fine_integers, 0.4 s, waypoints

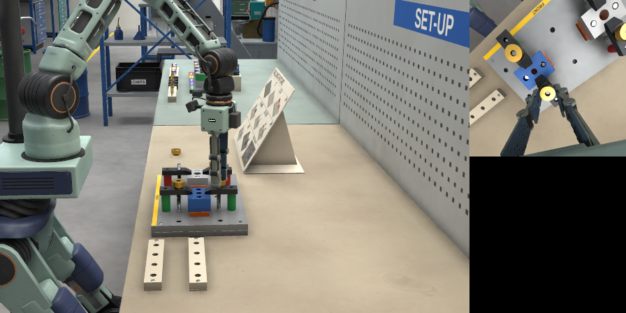R 433 -21 121, 0 0 -100, 40 92 0, 31. Base. Camera 347 -1526 630, 8 95 -29, 100 -8 1
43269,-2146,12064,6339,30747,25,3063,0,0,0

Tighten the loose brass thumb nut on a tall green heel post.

43209,-2043,12064,6597,30716,16,2499,17,0,-1
